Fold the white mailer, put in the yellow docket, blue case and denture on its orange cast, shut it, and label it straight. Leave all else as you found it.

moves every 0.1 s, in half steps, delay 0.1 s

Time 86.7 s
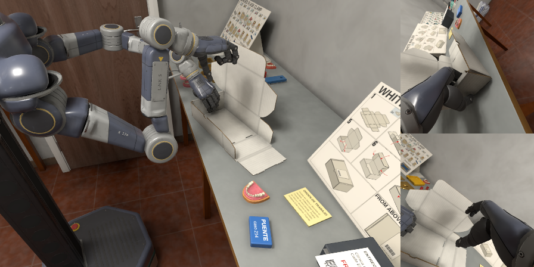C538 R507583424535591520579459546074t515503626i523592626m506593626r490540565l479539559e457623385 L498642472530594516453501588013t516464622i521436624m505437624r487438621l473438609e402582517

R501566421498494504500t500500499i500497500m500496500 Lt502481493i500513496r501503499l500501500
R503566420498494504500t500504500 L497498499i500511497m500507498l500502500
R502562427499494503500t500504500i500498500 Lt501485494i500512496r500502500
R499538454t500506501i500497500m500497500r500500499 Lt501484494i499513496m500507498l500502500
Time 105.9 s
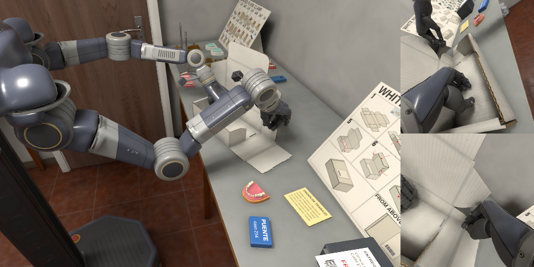C538 R550625417490598518582498558000t512551619i520545623m503553626r488550622l472588610e472616375 L510643457510599503434505575024t515473624i521434626m504434625r488433622l472431609e415583493

R564518503508508509500t503506496i502496499m501493497
R525508504t502498499i502502501m501494497
R504502502t499491502i500506502m501498499l500501500
Rm501498499l500502499 Lt501502502
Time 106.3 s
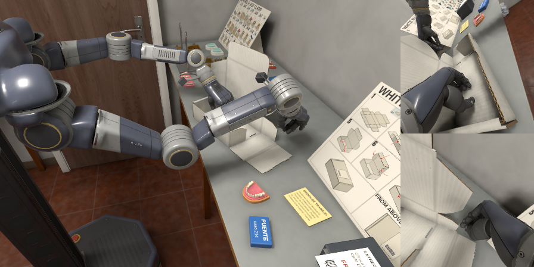C538 R558627418486597521584500555000t513549619i523546624m503552626r488550622l472589609e476609375 L510643457510599503434505575024t515473624i521434626m504434625r488433622l472431609e415583493

hold
hold
Rt499494501r500501500 Lt501502501
R504502502i501504502
Ri502504502
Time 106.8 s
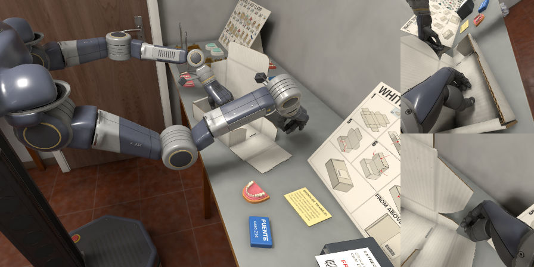C538 R558627418486597521584500555000t513547619i523547624m503552626r488550622l472588610e476610375 L510643457510599503434505575024t515473625i521434626m504434625r488433622l472431609e415583493

hold
Ri499500500 Lt501502500
Rt500508497i498495498m501496498l500502499
R505506509t501521490i497486494m501492496l500501500
R520522530t503530483i497481491m501489494
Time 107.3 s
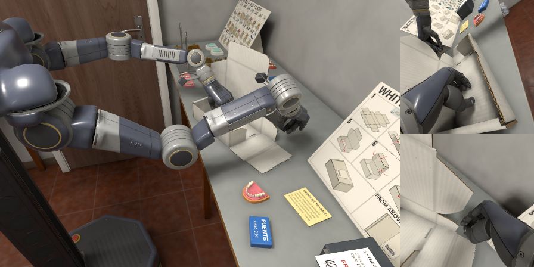C538 R558628418486597521584500555000t513545619i524548625m504550625r488550622l472587610e476609375 L510643457510599503434505575024t515473624i521434626m504434625r488433622l472431609e415583493

R524536546t501521489i496491496m501491495
R509538543t500511494i499498499m501492496l500502499
R487532526502500496500t500503498i500502501m500493497 Lt501501501
R467518496504502486500t498495501i500507502m499496498
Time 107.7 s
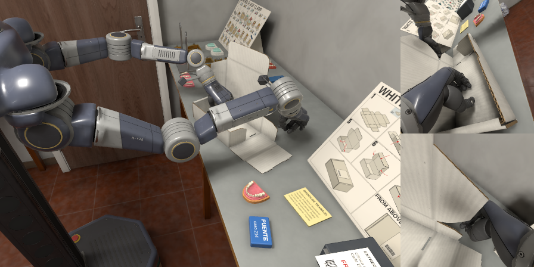C538 R561634426486597521583500555000t513548619i524543623m505553626r488551622l472588610e476608378 L510643457510599503434505575024t515473624i521434626m504434625r488433622l472431609e415583493

R456506472503502477500t498494501i500506502l500503499
R449502472502502471500
R447502480502502467500
R442502492503502466500t499496501
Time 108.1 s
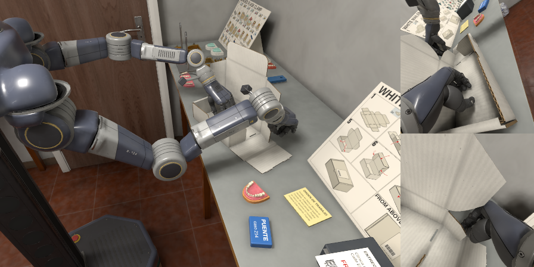C538 R552636422505597524583483553000t511545619i522545624m504552626r488551622l472588610e461629374 L510643457510599503434505575024t515473624i521434626m504434625r488433622l472431609e415583493

R436502509503502468500m500498499
R433500527501500474500
R437500539501500481500t501503500i500499500m500496499r500496500
R450502549500500488500t503518494i499493497m501493497r499500500l501501500 Lt502500500
